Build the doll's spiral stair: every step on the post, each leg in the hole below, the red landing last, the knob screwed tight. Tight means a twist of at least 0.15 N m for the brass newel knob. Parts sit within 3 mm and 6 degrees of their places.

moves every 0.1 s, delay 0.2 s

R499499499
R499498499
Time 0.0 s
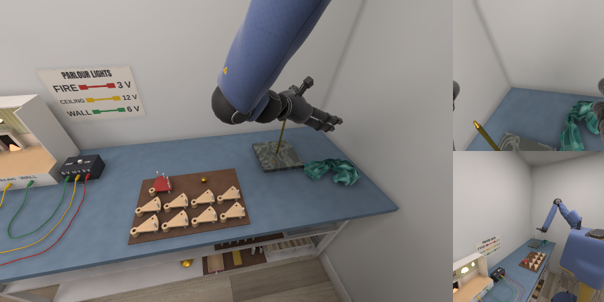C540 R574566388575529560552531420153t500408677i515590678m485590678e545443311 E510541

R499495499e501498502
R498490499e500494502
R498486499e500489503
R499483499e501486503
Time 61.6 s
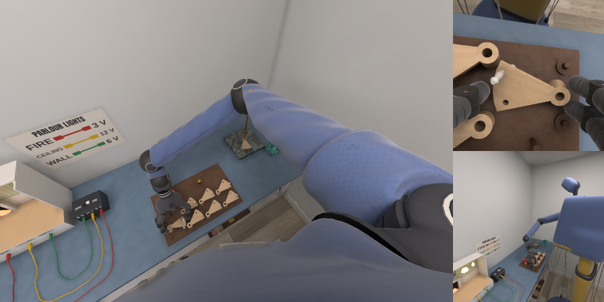C554 R443724307512590457413489452089t500444677i515555678m485555678e521597378 E486554

R501501497501507498500
R501501497501504499500
hold
hold
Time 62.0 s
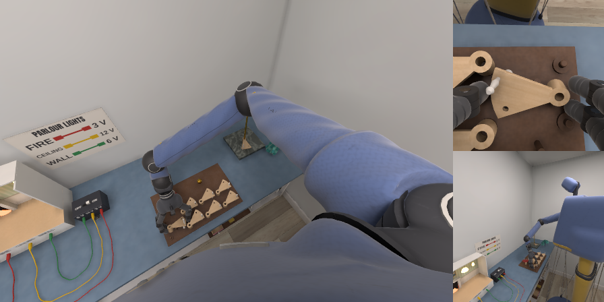C554 R443724306510590457409491460089t500444677i515555678m485555678e524599378 E486554

hold
Rt500505500i500495500m500495500
hold
Ri500495500m500495500
Rt500505500i500495500m500495500
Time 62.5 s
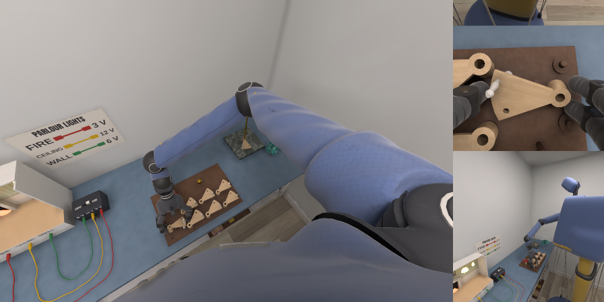C554 R443724305509590458408491461085t500446677i515553678m485552678e524600378 E486554

Rt500500499i500499500m500499500
Rt500504499i500498500m500497500
R499499499t500508499i500495500m500494500
Rt500511499i500493499m500492499
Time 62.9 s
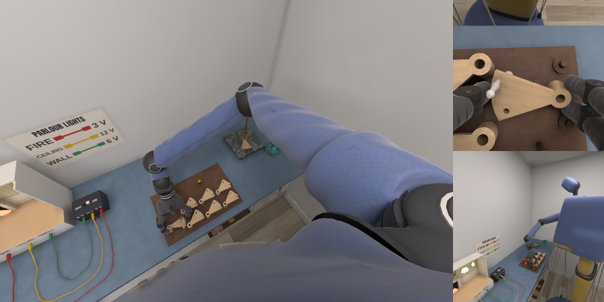C554 R443724305509590458408491461080t500447676i515550678m485550678e524600378 E486554

hold
Rt500511499i500493499m500490499
hold
Ri500494500
hold
R500495499
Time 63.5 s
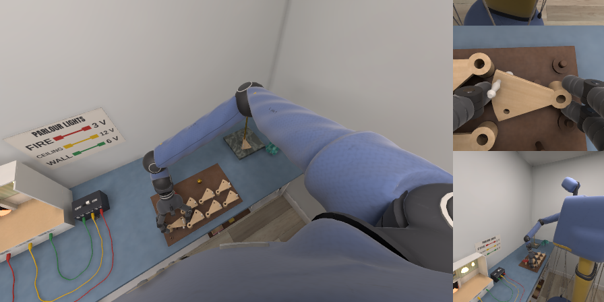C554 R443724305509590458408491461077t500449676i515547678m485550678e524600378 E486554

R500489499
R500482499
R499475499e501485506
R501468502500501499500e504478509
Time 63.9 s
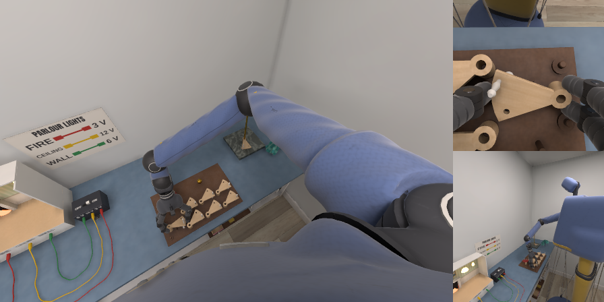C554 R443722305509590458408491461077t500449676i515547678m485550678e525598379 E486554

R505461506501503499500
R516460518502507500500
R529462535504512500500
R540466547505516500500
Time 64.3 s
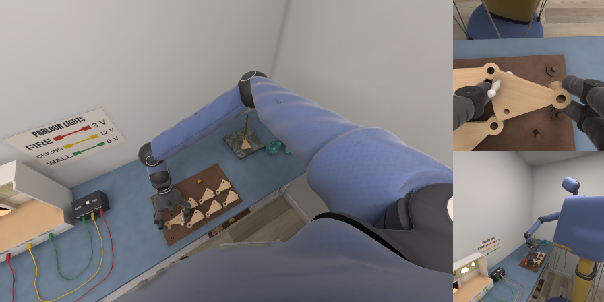C554 R445707307508591459407492464077t500449676i515547678m485550678e532588383 E486554

R543468552505517500500e575469513
R544469553505518500500e574468508
R542468552506518499500e572467504
R542469551506518499500e568469499
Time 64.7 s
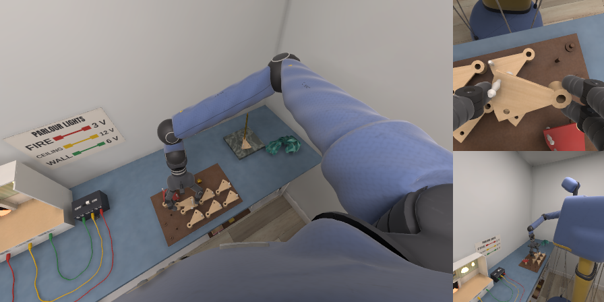C554 R460694327499594465401493485077t500449676i515547678m485550678e561575389 E486554

R542468552506518498500
R542468552506518497500
R542469552506518497500
R542469552505518497500e553473487
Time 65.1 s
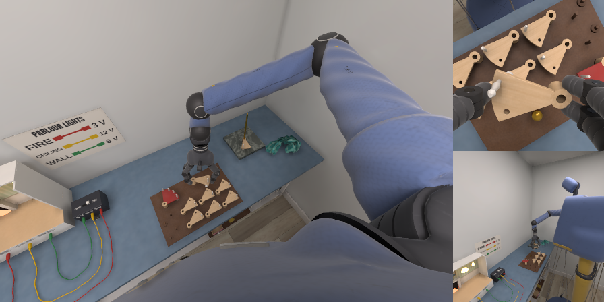C554 R478681349491596474401494511077t500449676i515547678m485550678e588562387 E486554

R542469553505518497500e549472486
R542468553506518496500e543472486
R542469552505518495500
R541469552505518495500
